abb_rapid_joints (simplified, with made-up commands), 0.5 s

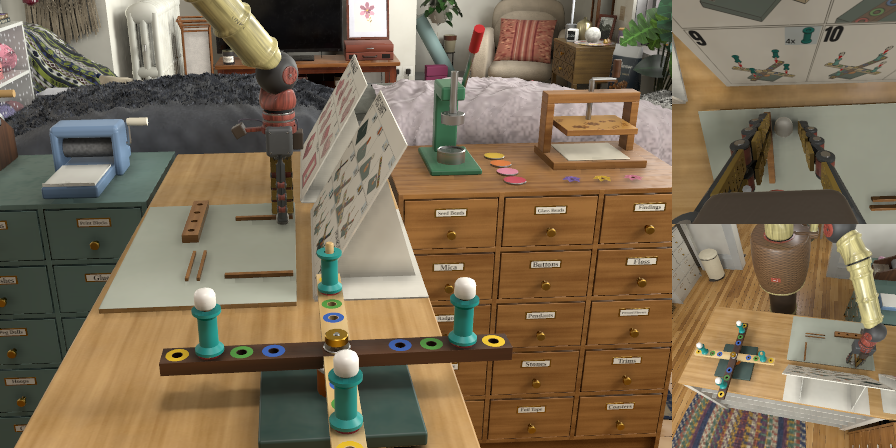R joints -41 71 22 44 0 42 40, 596 496 42, 0 0 -100, 2 -100 0, 38. Torso joints 429. Base. Camera 659 -956 574, 3 93 -37, 100 -4 -1
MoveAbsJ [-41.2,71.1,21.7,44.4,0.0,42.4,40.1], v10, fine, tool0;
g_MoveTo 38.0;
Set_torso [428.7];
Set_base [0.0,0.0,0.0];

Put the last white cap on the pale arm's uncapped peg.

MoveAbsJ [-41.2,71.5,21.6,44.1,0.0,42.3,40.1], v10, fine, tool0;
g_MoveTo 13.4;
Set_base [-0.1,0.0,0.0];
